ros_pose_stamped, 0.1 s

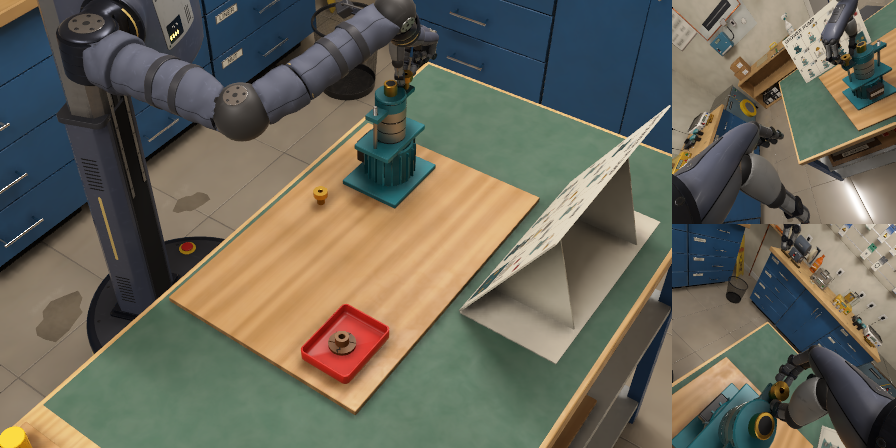R 579 18 237, 0 -1 -100, 13 99 -1, 25, tips 15 25 124, 24 64 125, 7 65 125, -10 40 66, -22 39 60. L 392 328 331, 0 0 -100, -99 17 0, 96, tips 15 12 123, 21 -106 124, 4 -106 125, -13 -107 122, -28 -104 102. Base. Camera 908 -1399 1261, -23 68 -70, 96 29 -3
right_pose: {position: {x: 0.5791, y: 0.0184, z: 0.2370}, orientation: {x: -0.064, y: -0.998, z: 0.003, w: 0.002}}
right_gripper: {position: 0.0246}
right_thumb: {thumb_x: 0.0148, thumb_y: 0.0248, thumb_z: 0.1243}
right_index: {index_x: 0.0241, index_y: 0.0644, index_z: 0.1249}
right_middle: {middle_x: 0.0066, middle_y: 0.0645, middle_z: 0.1255}
right_ring: {ring_x: -0.0098, ring_y: 0.0401, ring_z: 0.0659}
right_little: {little_x: -0.0215, little_y: 0.0392, little_z: 0.0597}
left_pose: {position: {x: 0.3921, y: 0.3280, z: 0.3311}, orientation: {x: 0.644, y: -0.765, z: -0.002, w: 0.001}}
left_gripper: {position: 0.0960}
left_thumb: {thumb_x: 0.0151, thumb_y: 0.0120, thumb_z: 0.1231}
left_index: {index_x: 0.0211, index_y: -0.1057, index_z: 0.1242}
left_middle: {middle_x: 0.0040, middle_y: -0.1062, middle_z: 0.1253}
left_ring: {ring_x: -0.0125, ring_y: -0.1069, ring_z: 0.1215}
left_little: {little_x: -0.0281, little_y: -0.1044, little_z: 0.1022}
base: {forward: 0.0000, left: 0.0000, turn_left: 0.000}

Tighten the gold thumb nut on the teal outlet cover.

right_pose: {position: {x: 0.5793, y: 0.0184, z: 0.2367}, orientation: {x: -0.268, y: -0.964, z: 0.001, w: 0.002}}
right_gripper: {position: 0.0076}
right_thumb: {thumb_x: 0.0158, thumb_y: 0.0349, thumb_z: 0.1223}
right_index: {index_x: 0.0231, index_y: 0.0633, index_z: 0.1244}
right_middle: {middle_x: 0.0061, middle_y: 0.0606, middle_z: 0.1239}
right_ring: {ring_x: -0.0098, ring_y: 0.0401, ring_z: 0.0639}
right_little: {little_x: -0.0210, little_y: 0.0392, little_z: 0.0577}
left_pose: {position: {x: 0.3921, y: 0.3282, z: 0.3309}, orientation: {x: 0.644, y: -0.765, z: -0.002, w: 0.001}}
base: {forward: 0.0001, left: 0.0000, turn_left: 0.000}
